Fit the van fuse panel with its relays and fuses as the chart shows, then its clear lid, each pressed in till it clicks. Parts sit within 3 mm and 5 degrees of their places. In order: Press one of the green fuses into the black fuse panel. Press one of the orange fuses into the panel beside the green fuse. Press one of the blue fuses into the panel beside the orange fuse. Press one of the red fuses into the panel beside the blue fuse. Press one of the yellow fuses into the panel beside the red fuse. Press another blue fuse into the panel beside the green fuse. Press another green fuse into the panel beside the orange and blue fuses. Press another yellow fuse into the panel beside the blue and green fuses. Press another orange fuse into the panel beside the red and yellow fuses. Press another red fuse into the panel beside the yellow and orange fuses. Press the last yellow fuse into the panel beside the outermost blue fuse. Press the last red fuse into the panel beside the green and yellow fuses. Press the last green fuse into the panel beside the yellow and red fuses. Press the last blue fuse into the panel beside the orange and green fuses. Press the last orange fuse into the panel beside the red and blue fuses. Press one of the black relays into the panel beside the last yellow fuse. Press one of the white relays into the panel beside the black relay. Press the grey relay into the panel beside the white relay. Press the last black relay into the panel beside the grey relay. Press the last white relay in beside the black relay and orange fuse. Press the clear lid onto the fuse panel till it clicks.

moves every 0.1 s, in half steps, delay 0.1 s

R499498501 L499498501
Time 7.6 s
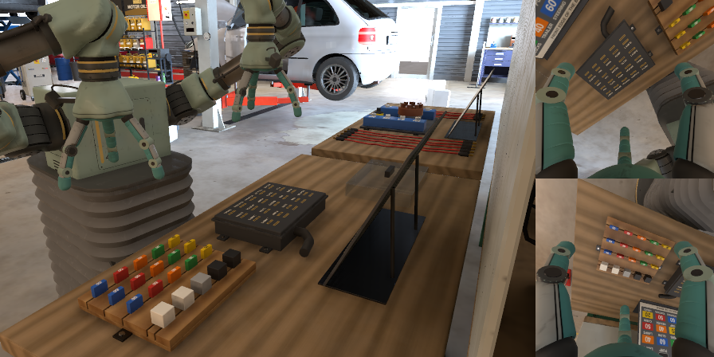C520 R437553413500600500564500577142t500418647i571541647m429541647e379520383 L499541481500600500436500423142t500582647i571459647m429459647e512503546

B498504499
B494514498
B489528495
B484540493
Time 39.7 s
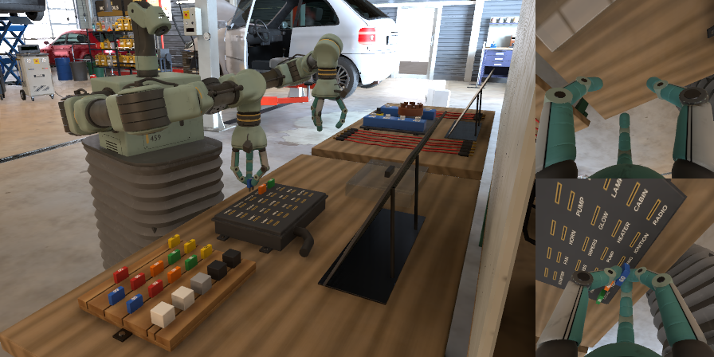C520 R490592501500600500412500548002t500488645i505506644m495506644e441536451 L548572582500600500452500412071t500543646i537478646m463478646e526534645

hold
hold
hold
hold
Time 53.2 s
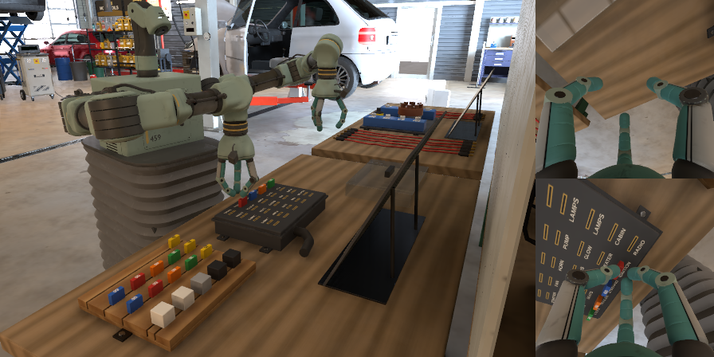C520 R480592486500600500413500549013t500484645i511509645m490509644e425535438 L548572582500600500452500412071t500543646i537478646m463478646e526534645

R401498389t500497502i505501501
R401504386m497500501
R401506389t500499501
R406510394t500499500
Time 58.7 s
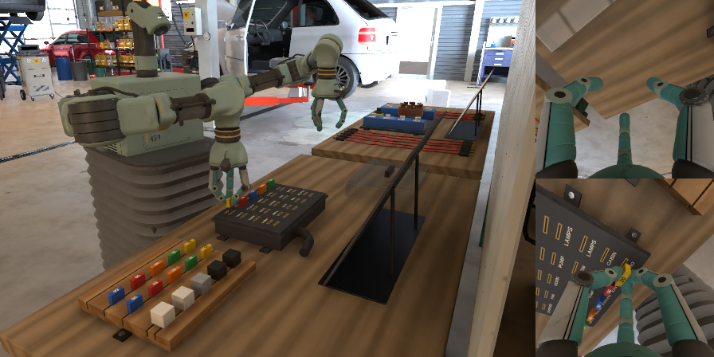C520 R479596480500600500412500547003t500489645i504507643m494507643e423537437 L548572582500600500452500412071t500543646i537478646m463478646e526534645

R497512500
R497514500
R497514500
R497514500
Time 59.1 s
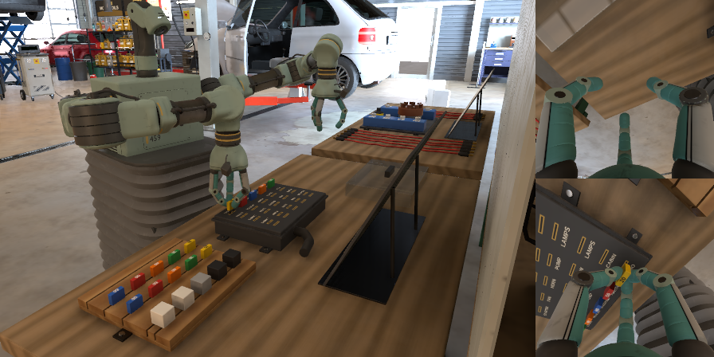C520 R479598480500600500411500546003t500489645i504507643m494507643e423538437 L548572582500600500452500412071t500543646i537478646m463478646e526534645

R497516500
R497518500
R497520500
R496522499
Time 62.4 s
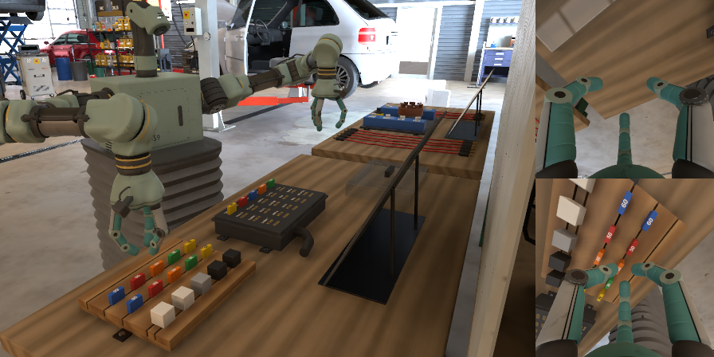C520 R442593414501600500412500548024t500480647i517510646m482510647e371535425 L548572582500600500452500412071t500543646i537478646m463478646e526535645

R455528423
R469532449
R480530472500502500500
hold
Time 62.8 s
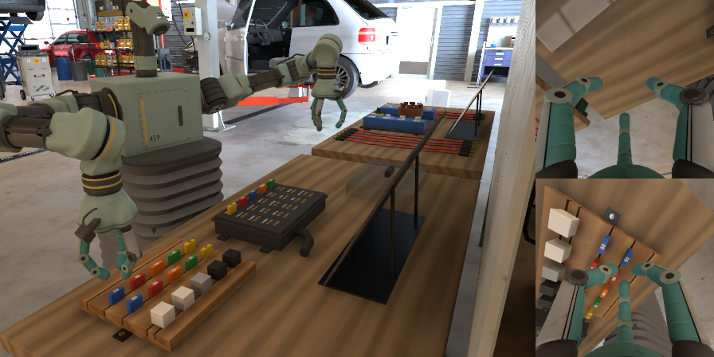C520 R435597402500600500412500548024t500480647i517510646m482510647e368537425 L548572582500600500452500412071t500543646i537478646m463478646e526534645

R494510497
hold
hold
hold
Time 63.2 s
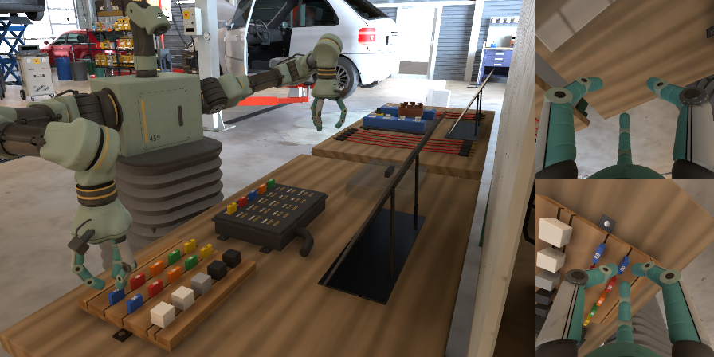C520 R435600401501600500412500548024t500480647i517510646m482510647e368538425 L548572582500600500452500412071t500543646i537478646m463478646e526534645

R499510501
R500524503499500501500
R499532504
R499534501t500504500i497498500m504498500
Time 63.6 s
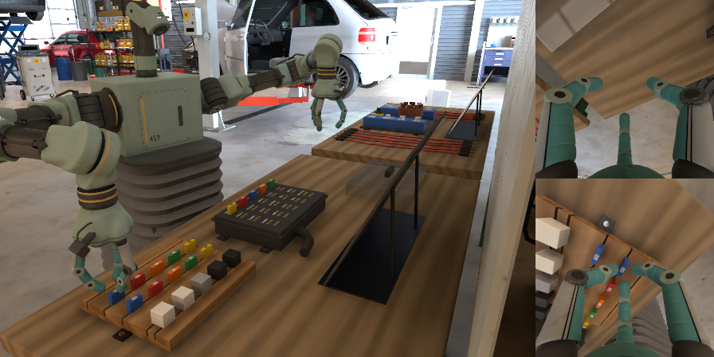C520 R435602401500600500412500548024t500480647i517510646m482510647e368539425 L548572582500600500452500412071t500543646i537478646m463478646e526534645

R499526501t500505500m505497500
R497518500t500505500i496498500
Rt500505500i496498500m505497499
Rt500500499i496498500m501499499
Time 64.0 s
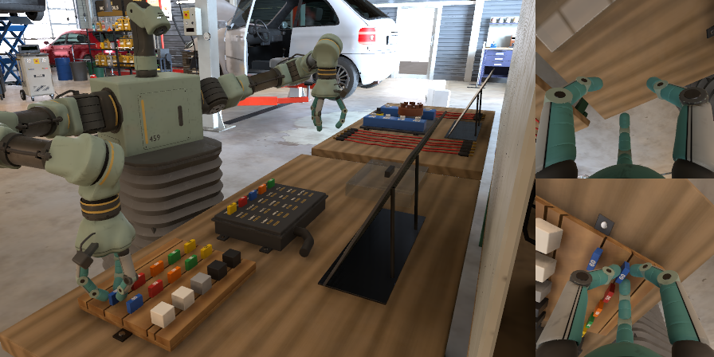C520 R435606401500600500412500548014t500485647i513508646m487508647e368541425 L548572582500600500452500412071t500543646i537478646m463478646e526534645

Rt500508496i491494495m510494494
R499500501t500523486i474484480m528483479
Rt500535474i464478462m538477461
Rt500537470i465477458m536477457
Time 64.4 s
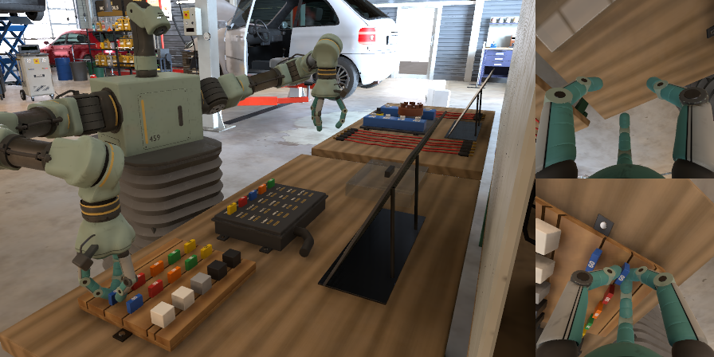C520 R435607401500600500412500548003t500487646i506506643m496506643e368542425 L548572582500600500452500412071t500543646i537478646m463478646e526534645

Ri465477459m535476458
R499494501t500536472
R499484501
R499468501
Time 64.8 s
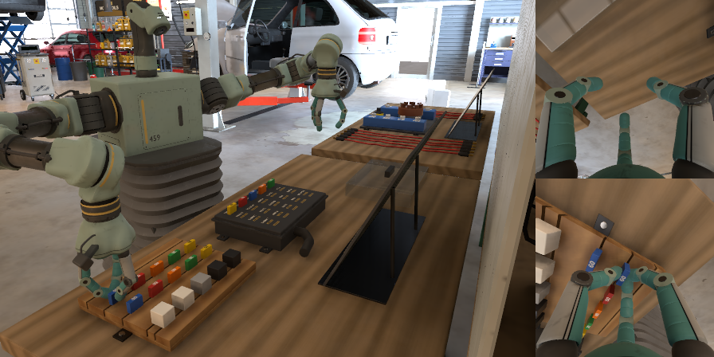C520 R435606401500600500412500548003t500488645i506506643m496507643e368541425 L548572582500600500452500412071t500543646i537478646m463478646e526534645

R499442504
R503418511
R520408537
R539414568
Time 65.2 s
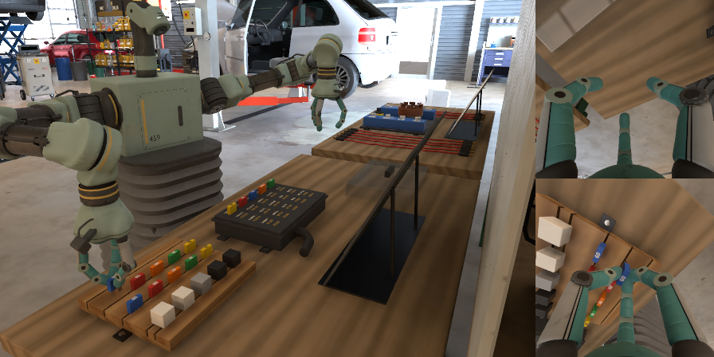C520 R436596402500600500412500548003t500488645i506506643m496507643e368536425 L548572582500600500452500412071t500543646i537478646m463478646e526534645

R558438598
R570462616
R576480625
R577490629
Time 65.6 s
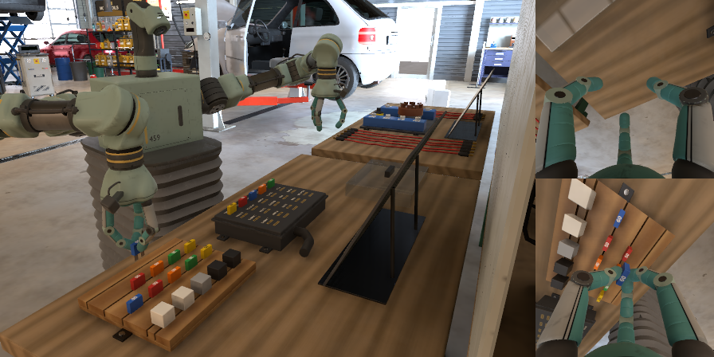C520 R446588418500600499412500548003t500488645i506506643m496507643e376532426 L548572582500600500452500412071t500543646i537478646m463478646e526534645

R576494630
R577496632
R577498632
R577498632
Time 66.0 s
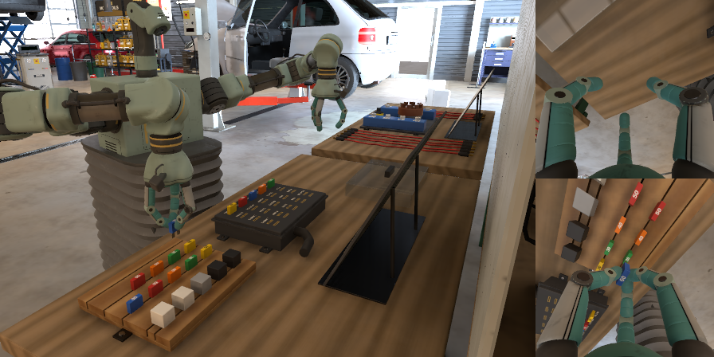C520 R458588438500600499412500548003t500488645i506506643m496507643e389532427 L548572582500600500452500412071t500543646i537478646m463478646e526534645

R577496632
R576496630
R576496630
R577496629
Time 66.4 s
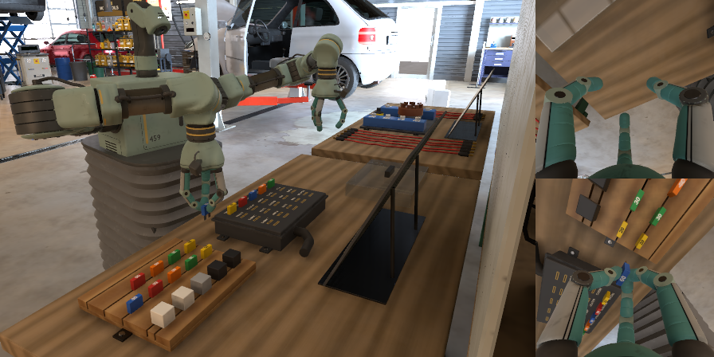C520 R471588458499600499412500548003t500488645i506506643m496507643e406531431 L548572582500600500452500412071t500543646i537478646m463478646e526534645

R577496629
R577496629
R576496630
R576496630
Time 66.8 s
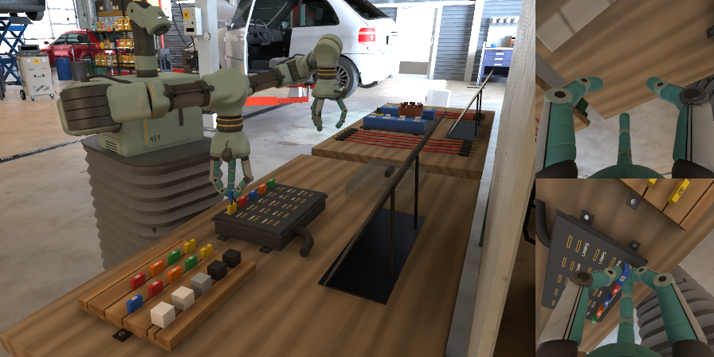C520 R484587477499600499412500548003t500488645i506506643m496507643e425531439 L548572582500600500452500412071t500543646i537478646m463478646e526534645

R576496630
R577496632
R577496632
R577496629e597510609
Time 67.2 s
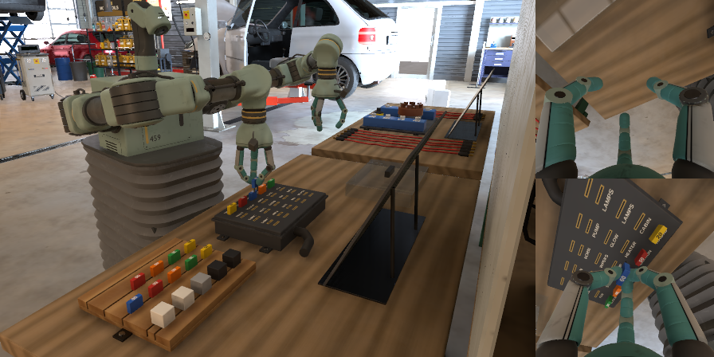C520 R496587497499600500412500548003t500488645i506506643m496507643e442531453 L548572582500600500452500412071t500543646i537478646m463478646e526534645

R573500622
R565508611
R549524589
R535538564
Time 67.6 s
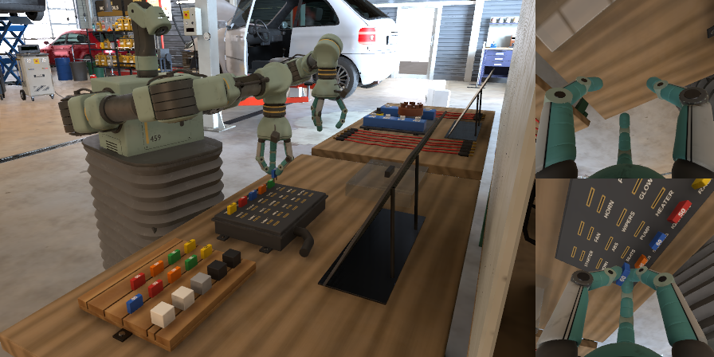C520 R508588515499600499412500548003t500488645i506506643m496507643e454532469 L548572582500600500452500412071t500543646i537478646m463478646e526534645

R520542537
R508536517
R501522507
hold
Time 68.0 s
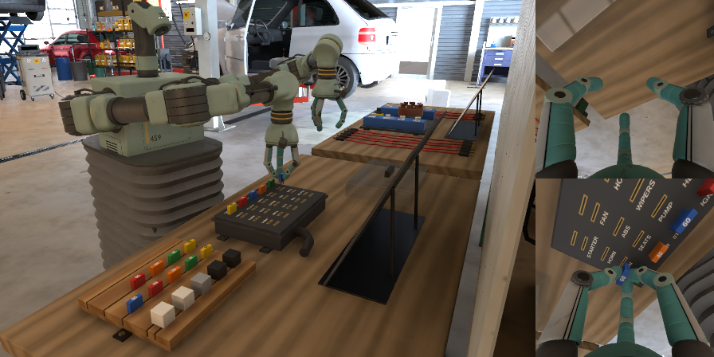C520 R511595519499600500412500548003t500488645i506506643m496507643e457537473 L548572582500600500452500412071t500543646i537478646m463478646e526534645

hold
hold
R496498501
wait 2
R496500499500502500500
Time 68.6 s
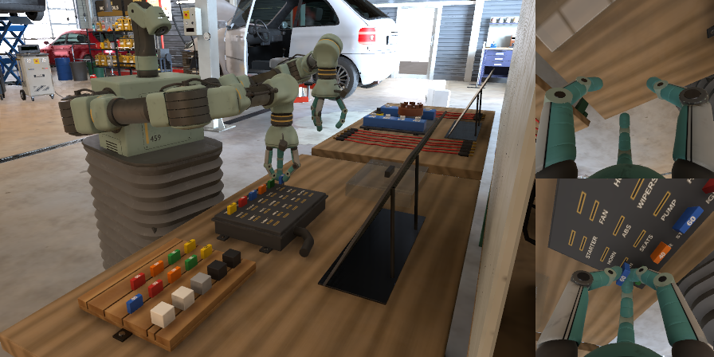C520 R511595520500600500412500548003t500488645i506506643m496507643e458537473 L548572582500600500452500412071t500543646i537478646m463478646e526534645

R494504497500506500500
R494508497
R496510499
R497510500
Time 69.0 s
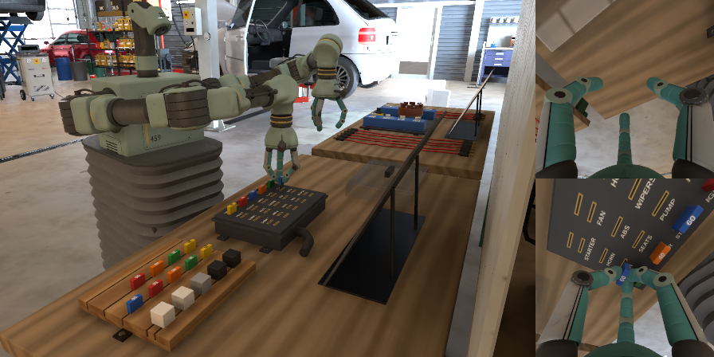C520 R510596519500600500414500550003t500488645i506506643m496507643e457538473 L548572582500600500452500412071t500543646i537478646m463478646e526534645

R497510500
R497512500
R497512500t500535472
R496514499
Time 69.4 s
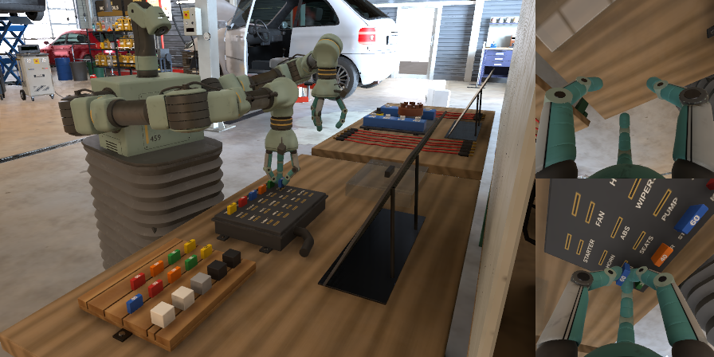C520 R510598519500600500414500551003t500488645i506506643m496507643e458539473 L548572582500600500452500412071t500543646i537478646m463478646e526534645

R496516499m534476459
R496516499
R497518500
R497522500
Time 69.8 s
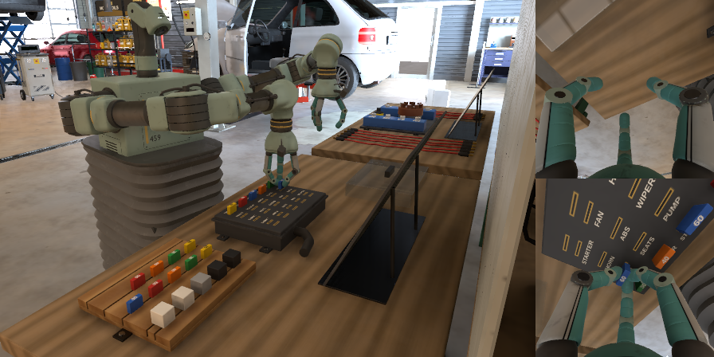C520 R510599519500600500414500551003t500489644i506507643m496507643e458540472 L548572582500600500452500412071t500543646i537478646m463478646e526534645

R497524500
hold
hold
hold
R496506499t500520488i479486483m520485483
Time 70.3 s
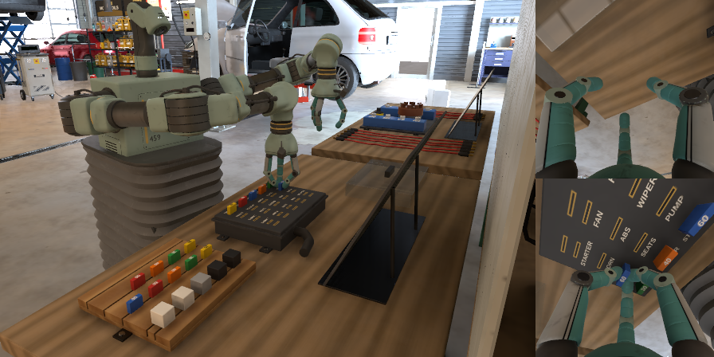C520 R511600519500600500414500551003t500489644i506507643m496507642e458541473 L548572582500600500452500412071t500543646i537478646m463478646e526534645

R494500500t500500501i499500500m501500500
R494498500t500499500i501501500m499501500
Rt500498500i502501500m498501500
R494496500t500498499i502501499
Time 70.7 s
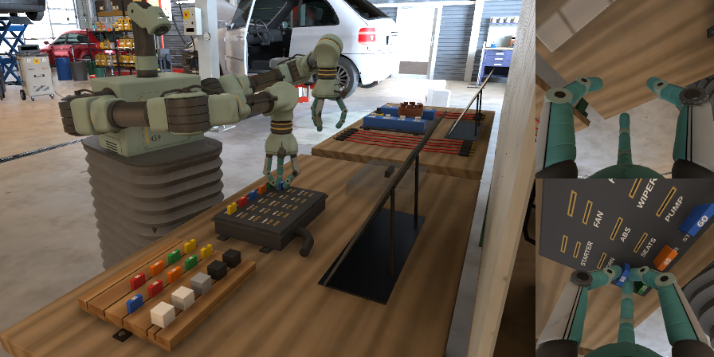C520 R511600519500600500414500551008t500486645i508509644m494509643e458541473 L548572582499600500452500412071t500543646i537478646m463478646e526534645

R494492500
R497480500t500499499
R496468499
R487452484
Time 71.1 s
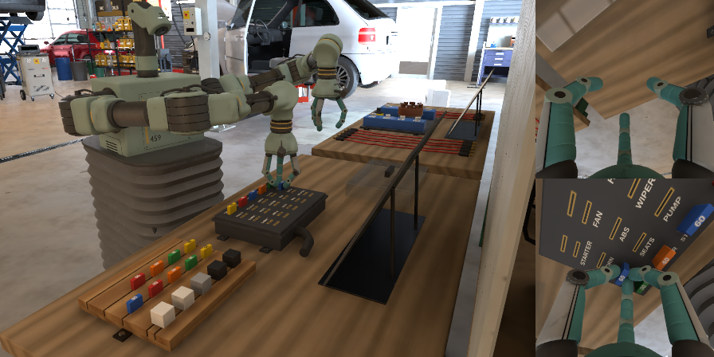C520 R510599519500600500414500551011t500484644i509509643m494509643e458539473 L548572582500600500452500412071t500543646i537478646m463478646e526534645

R475444466
R454452433t500500501i503500501m495501501
R434466405t500498501i505500502m493501502
R421484384t500497502i506501503m492501503
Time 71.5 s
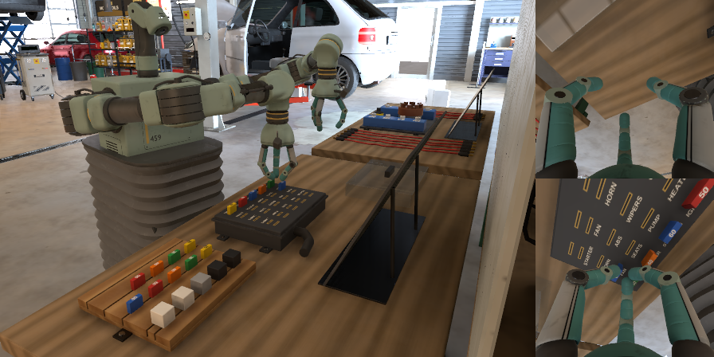C520 R505592511500600500414500551014t500484645i512509644m490509644e452534465 L548572582500600500452500412071t500543646i537478646m463478646e526534645

R414494374500498500500m494501502e414506391
R413500372t500498501i503501501e407510395
R413502372i502500501m497500501e399508401
R411504374
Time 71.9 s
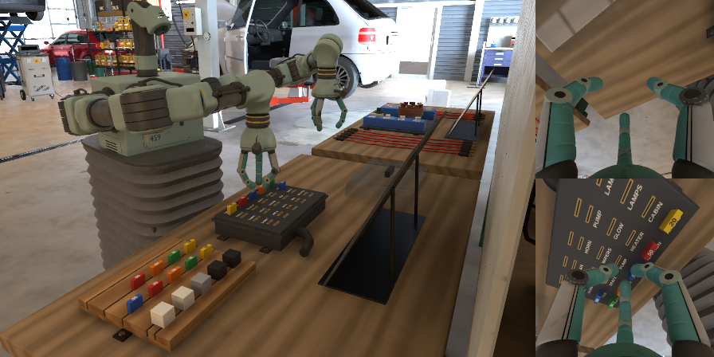C520 R492591492500600500413500550022t500481646i516510646m484510646e437535448 L548572582500600500452500412071t500543646i537478646m463478646e526534645

R413504372
R411502371500498500500
R411502371
R411502371
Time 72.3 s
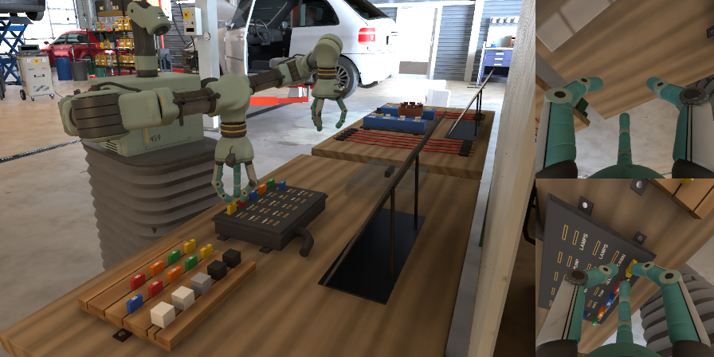C520 R479592472500600500413500549023t500481646i517510647m483509647e419535435 L548572582500600500452500412071t500543646i537478646m463478646e526534645

R413502372
R413502372
R413504375
R417506379500498500500
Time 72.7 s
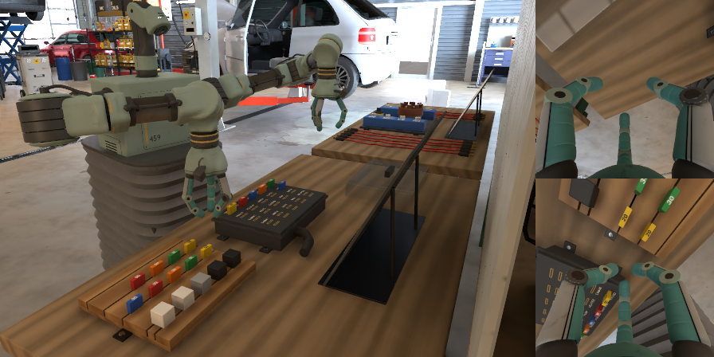C520 R466593453500600500413500549023t500481646i517510647m483509647e400535428 L548572582500600500452500412071t500543646i537478646m463478646e526534645

R423510388
R434518405
R448526425
R465530450
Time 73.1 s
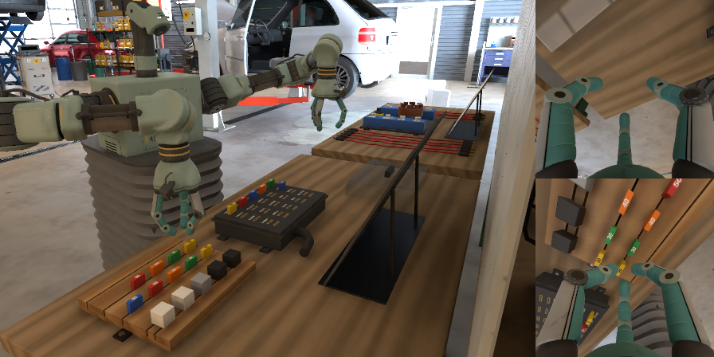C520 R455595437501600500412500548023t500481646i517510647m483509647e385536425 L548572582500600500452500412071t500543646i537478646m463478646e526535645

R479530473
R489520489
hold
hold
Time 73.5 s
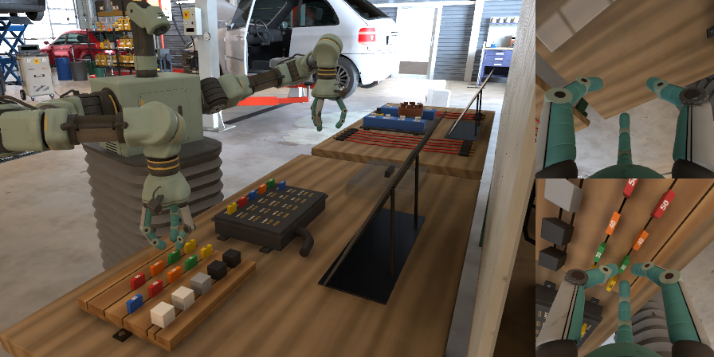C520 R453599434500600500412500548023t500481646i517510647m483509647e382538425 L548572582500600500452500412071t500543646i537478646m463478646e526535645

R497500500
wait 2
R499512501
R497524503
R497534503
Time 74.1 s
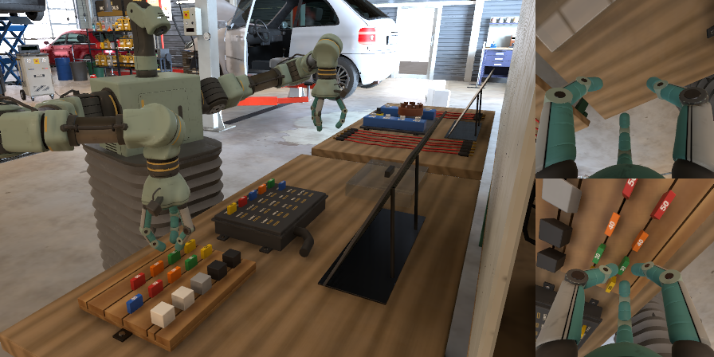C520 R453600434500600500412500548023t500481646i517510647m483509647e383539425 L548572582500600500452500412071t500543646i537478646m463478646e526534645

R497534503t500504500i496498500m504498500
R497528500
R497518500500500500500t500504500i496497500m505498500
Rt500504500i495497500m505497500
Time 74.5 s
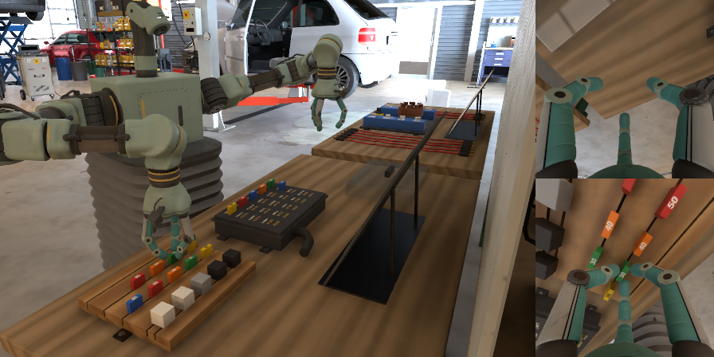C520 R453606434500600500412500548016t500484646i514508647m486508647e383542424 L548572582500600500452500412071t500543646i537478646m463478646e526534645

Rt500499500m505497500
Rt500501499i499499499m501499499
R499500501t500516491i481488486m519488486
Rt500531480i467480469m533480469
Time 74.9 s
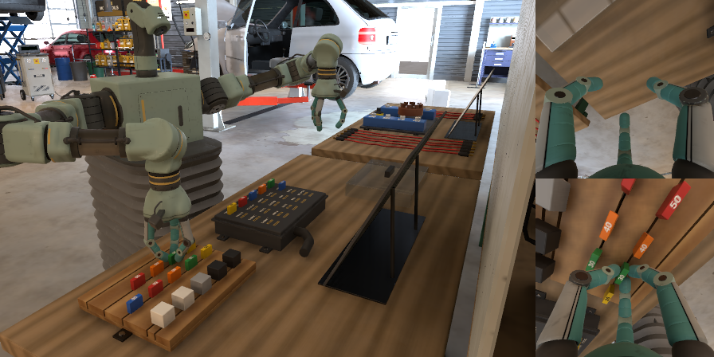C520 R453606434500600500412500548011t500484646i510507646m490507647e383542424 L548572582500600500452500412071t500543646i537478646m463478646e526534645

Rt500538470i462476454m538476454
Rt500537471i464477457m536477457
R497496500i465477458
R497484500t500535472
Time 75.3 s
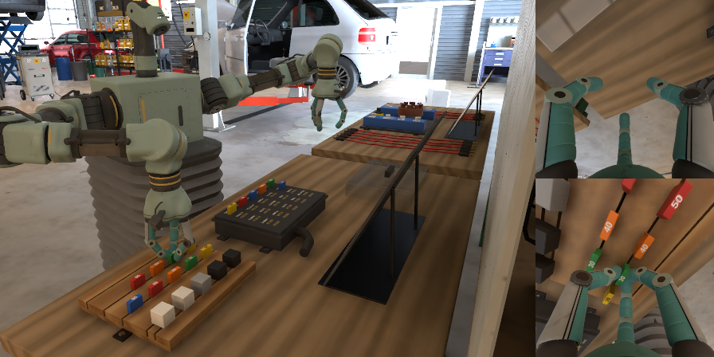C520 R453607434500600500412500548003t500488645i505506643m495506643e383543424 L548572582500600500452500412071t500543646i537478646m463478646e526534645

R497470500
R497442503
R503420508
R520408534
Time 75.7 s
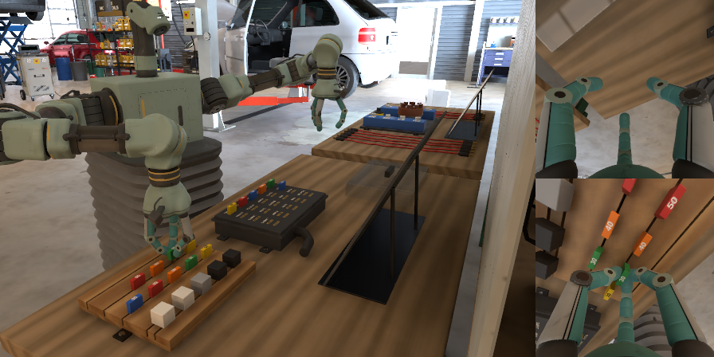C520 R453602434500600500412500548003t500488645i505506643m495506643e383539425 L548572582500600500452500412071t500543646i537478646m463478646e526535645

R539414562
R558436589
R570460608
R577478618
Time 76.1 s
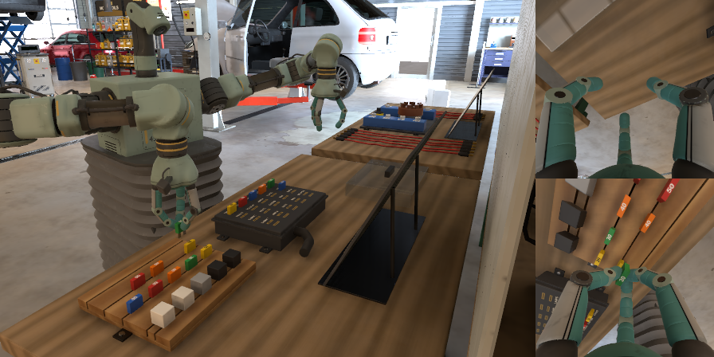C520 R459590443500600500412500548003t500488645i505506643m495506643e393533427 L548572582500600500452500412071t500543646i537478646m463478646e526534645

R580488623
R579492625
R579494625
R579496625
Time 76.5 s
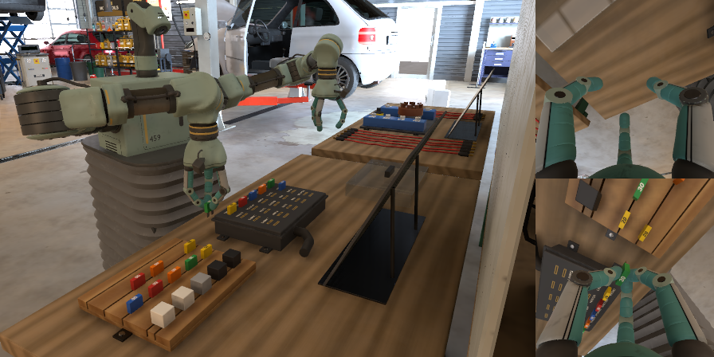C520 R472588461500600500412500548003t500488645i505506643m495506643e411531432 L548572582500600500452500412071t500543646i537478646m463478646e526534645

R579496625
R580496623
R580494623
R579494622
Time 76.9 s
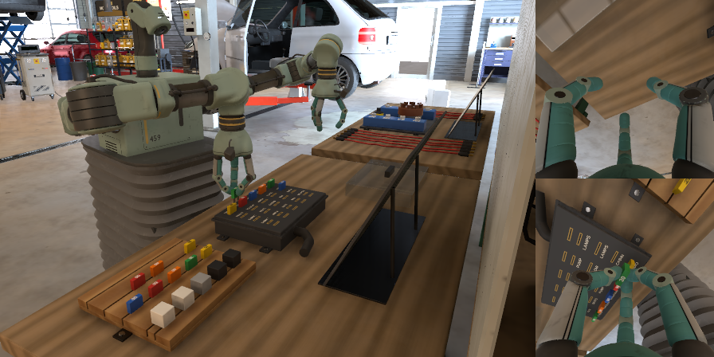C520 R485588480500600500412500548003t500488645i505506643m495506643e429531442 L548572582500600500452500412071t500543646i537478646m463478646e526534645

R577496623
R573500616
R567506608
R553522585
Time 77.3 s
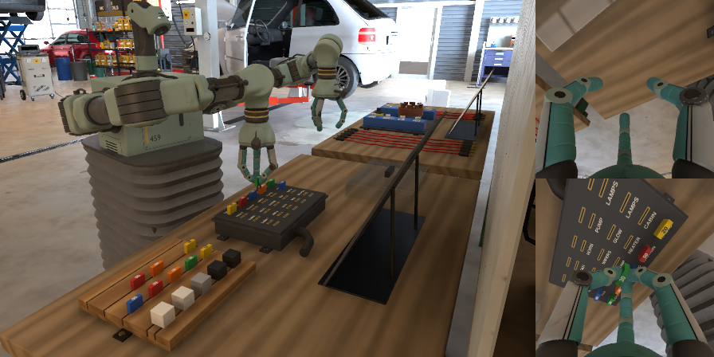C520 R498587498500600500412500548003t500488645i505506643m495506643e445531456 L548572582500600500452500412071t500543646i537478646m463478646e526534645

R538536561
R520542534e532542530
R508536517e517536514
R501522507
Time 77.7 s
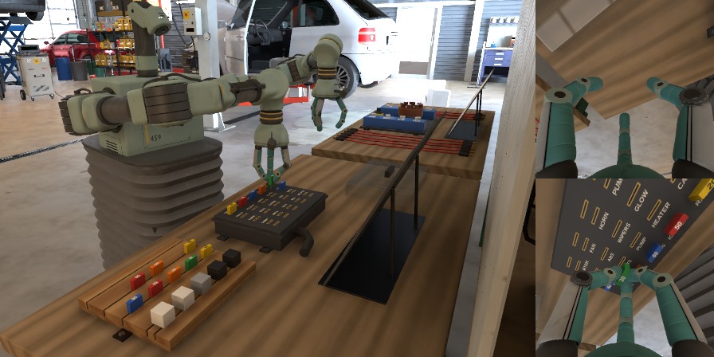C520 R504593508500600500412500548003t500488645i505506643m495506643e451535462 L548572582500600500452500412071t500543646i537478646m463478646e526534645

R497512503
hold
hold
hold
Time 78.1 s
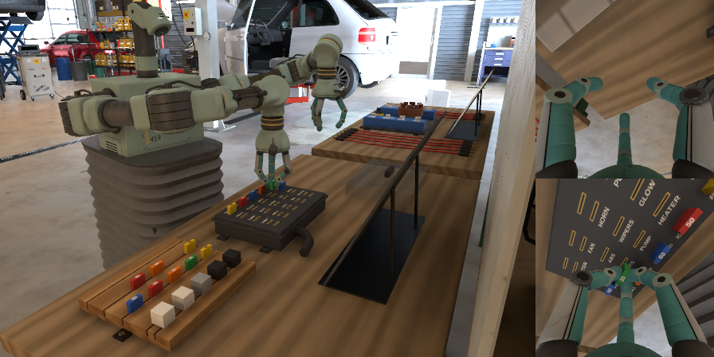C520 R505595508500600500412500548003t500488645i505506643m495506643e451537462 L548572582500600500452500412071t500543646i537478646m463478646e526535645

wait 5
R496498499
R496500499500504500500
R496504499500506500500
R496508499
R496510499
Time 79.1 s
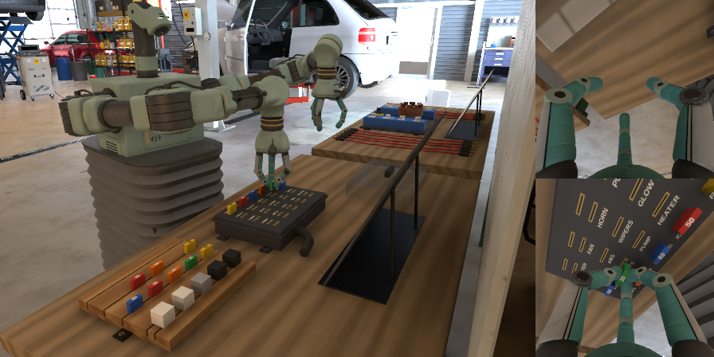C520 R504596508500600500413500550003t500488645i505506643m495506643e451538462 L548572582500600500452500412071t500543646i537478646m463478646e526535645

R497512500
R497512500
R497512500
R497512500
